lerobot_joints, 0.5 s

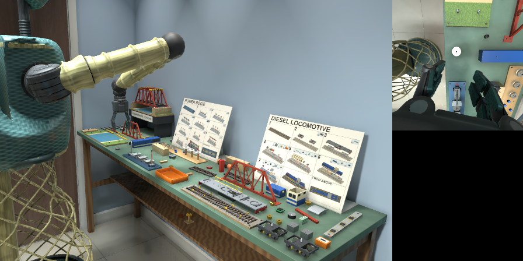R joints 110 13 66 119 98 65 -153, 520 123 143, 0 -1 -100, 96 -29 0, 64. Torso joints 675. Base. Camera -260 -1472 529, 62 75 -22, 77 -64 3
{"j1.pos": 109.5, "j2.pos": 13.2, "j3.pos": 65.6, "j4.pos": 119.3, "j5.pos": 98.2, "j6.pos": 64.5, "j7.pos": -153.2, "grip.pos": 57, "t1.pos": 675.2, "forward.pos": 0.0, "left.pos": 0.0, "turn_left.pos": 0.0}

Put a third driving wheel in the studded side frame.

{"j1.pos": 104.6, "j2.pos": 6.3, "j3.pos": 64.9, "j4.pos": 113.7, "j5.pos": 94.8, "j6.pos": 63.0, "j7.pos": -166.0, "grip.pos": 57, "t1.pos": 675.3, "forward.pos": 0.0, "left.pos": 0.0, "turn_left.pos": 0.0}
